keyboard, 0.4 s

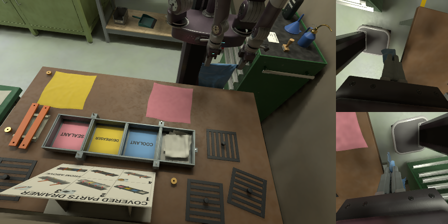R 285 672 767, 0 100 0, 9 0 100, 7. L 482 673 755, 0 100 1, -8 1 -100, 3. Base. Camera 812, 7 85 53, 100 -8 0

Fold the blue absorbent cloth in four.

R> f36 s8 x2 L> a1 f36 s8 x1
